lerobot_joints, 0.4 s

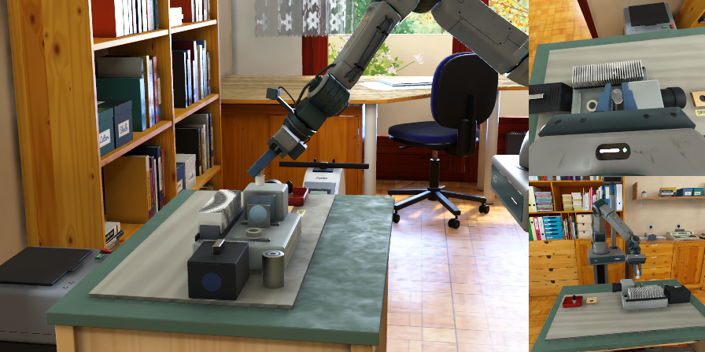R joints 9 46 37 99 -103 37 -75, 719 142 926, 69 -9 -72, -12 -99 0, 18. Torso joints 512. Camera 578 1829 1317, 7 -97 -23, -100 -7 -1
{"j1.pos": 8.7, "j2.pos": 46.4, "j3.pos": 37.3, "j4.pos": 99.4, "j5.pos": -103.4, "j6.pos": 37.3, "j7.pos": -75.0, "grip.pos": 16, "t1.pos": 511.6}

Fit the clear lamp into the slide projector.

{"j1.pos": 0.7, "j2.pos": 53.7, "j3.pos": 37.7, "j4.pos": 91.8, "j5.pos": -103.2, "j6.pos": 42.7, "j7.pos": -73.8, "grip.pos": 12, "t1.pos": 511.3}
